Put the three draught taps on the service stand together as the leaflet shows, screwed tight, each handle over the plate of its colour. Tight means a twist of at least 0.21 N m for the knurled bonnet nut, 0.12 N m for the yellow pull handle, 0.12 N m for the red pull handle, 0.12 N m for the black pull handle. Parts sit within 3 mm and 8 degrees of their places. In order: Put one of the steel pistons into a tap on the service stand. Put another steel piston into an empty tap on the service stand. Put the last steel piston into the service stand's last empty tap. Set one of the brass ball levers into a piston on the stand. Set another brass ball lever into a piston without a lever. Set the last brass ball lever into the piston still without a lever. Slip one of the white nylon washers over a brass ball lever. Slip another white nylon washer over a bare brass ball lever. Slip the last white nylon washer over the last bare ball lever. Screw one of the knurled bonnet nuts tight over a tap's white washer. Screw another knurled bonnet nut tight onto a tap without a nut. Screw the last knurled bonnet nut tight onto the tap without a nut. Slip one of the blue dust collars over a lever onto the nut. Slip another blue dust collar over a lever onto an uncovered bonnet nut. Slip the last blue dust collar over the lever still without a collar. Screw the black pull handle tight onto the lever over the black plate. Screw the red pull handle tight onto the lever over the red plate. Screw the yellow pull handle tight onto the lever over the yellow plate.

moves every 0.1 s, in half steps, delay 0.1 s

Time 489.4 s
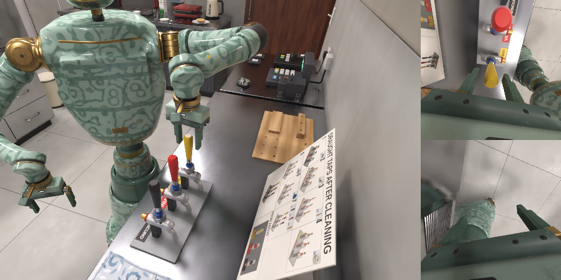C537 R367689388500600500403500476110e305628426 L489615391500600500403500523052e534553446

L499498502500380500500
L499500502500386500467
L500500500500428500500
hold
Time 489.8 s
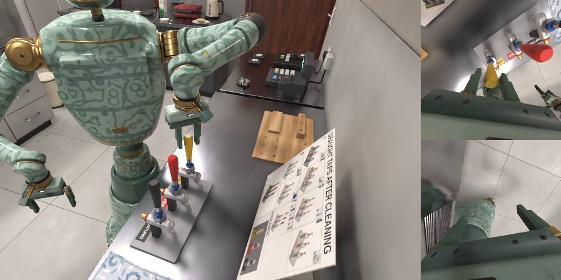C537 R367689388500600500403500476110e305628426 L489615391500600500413500451026e533547447

L500498500500496500500
L500498500500508500500
L500498500500550500492
L500498500500596500500
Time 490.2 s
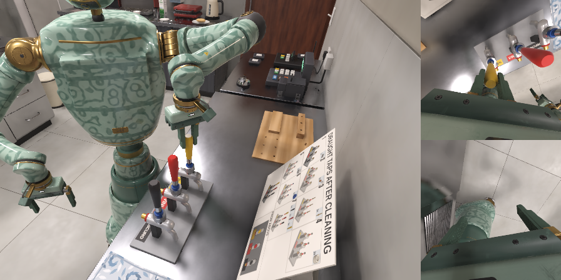C537 R367689388500600500403500476110e305629426 L489615391500600500407500462026e533548447

L500498500500618500500
L500498500500622500500
L500498500499622502500
L500498500499622502500
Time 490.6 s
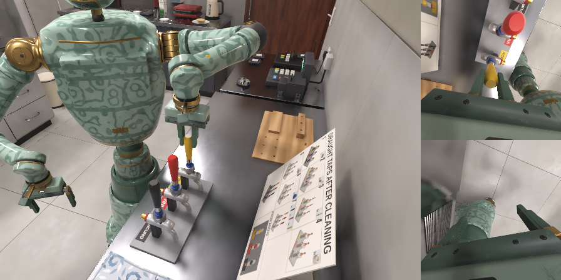C537 R367689388500600500403500476110e305628426 L489615391500600500412500547026e535555446

L500498500500622500500
L500498500500622500500
L500498500499622502500
L500498500499622502500
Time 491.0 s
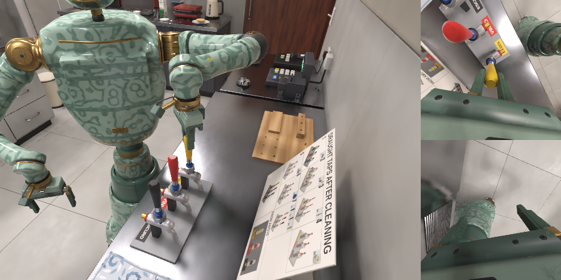C537 R367689388500600500403500476110e305628426 L489615391500600500483500598026e536562445

L500498500499620502500
L500498500499622502500
L500498500499622502500
L500498500500622500500
